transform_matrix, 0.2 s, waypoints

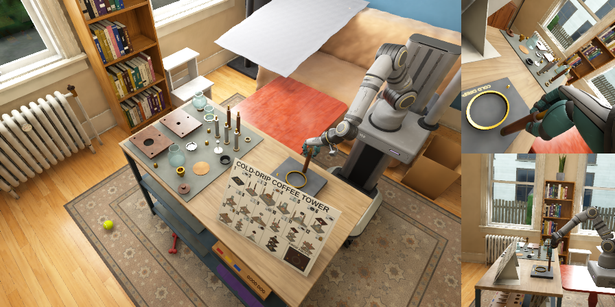R 472 -158 152, 1 1 -100, 19 -98 0, 12, tips 11 24 104, 19 49 105, 4 49 105. Base. Camera 1276 137 1063, -47 -46 -75, -69 73 -1
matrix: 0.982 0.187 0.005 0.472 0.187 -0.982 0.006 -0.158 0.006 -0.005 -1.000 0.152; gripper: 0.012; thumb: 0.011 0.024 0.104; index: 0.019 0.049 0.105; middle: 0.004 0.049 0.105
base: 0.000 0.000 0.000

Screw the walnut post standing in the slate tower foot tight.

matrix: 0.899 -0.438 0.000 0.471 -0.438 -0.899 -0.003 -0.156 0.001 0.002 -1.000 0.152; gripper: 0.000; thumb: 0.014 0.039 0.100; index: 0.018 0.039 0.102; middle: 0.004 0.043 0.103
base: 0.000 0.000 0.001
